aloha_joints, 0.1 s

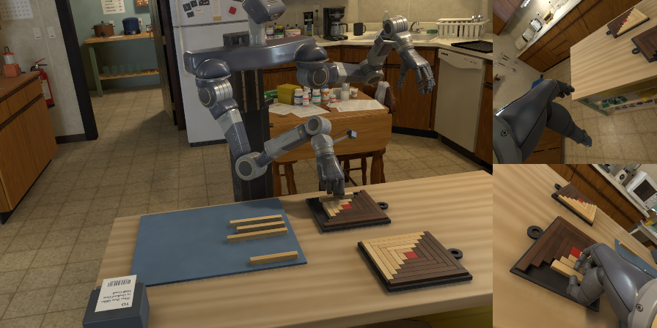R joints -21 37 -17 85 -18 -95 51, 543 2 29, 2 7 -100, 95 -32 -1, 4, tips 18 33 107, 18 59 108, 6 44 67, -10 42 59, -21 41 54. L joints 90 86 -46 101 88 -97 8, 393 432 284, 0 0 -100, -100 0 0, 96, tips 15 12 123, 21 -106 124, 4 -106 125, -13 -107 122, -28 -104 102. Torso joints 551. Base. Camera 1614 -761 696, -85 36 -38, 42 90 -8
[1.568, 1.504, -0.811, 1.758, 1.538, -1.693, 0.145, 1.00, 0.015, 0.012, 0.123, 0.021, -0.106, 0.124, 0.004, -0.106, 0.125, -0.013, -0.107, 0.122, -0.028, -0.104, 0.102, -0.364, 0.643, -0.295, 1.477, -0.306, -1.659, 0.898, 0.04, 0.018, 0.033, 0.107, 0.018, 0.059, 0.108, 0.006, 0.044, 0.067, -0.010, 0.042, 0.059, -0.021, 0.041, 0.054, 0.551, 0.000, 0.000, 0.000]

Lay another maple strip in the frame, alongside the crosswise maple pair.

[1.568, 1.504, -0.811, 1.758, 1.539, -1.693, 0.144, 1.00, 0.015, 0.012, 0.123, 0.021, -0.106, 0.124, 0.004, -0.106, 0.125, -0.013, -0.107, 0.122, -0.028, -0.104, 0.102, -0.365, 0.634, -0.296, 1.456, -0.310, -1.629, 0.910, 0.00, 0.017, 0.035, 0.105, 0.019, 0.055, 0.106, 0.006, 0.044, 0.067, -0.011, 0.042, 0.059, -0.021, 0.041, 0.054, 0.551, 0.000, 0.000, 0.000]
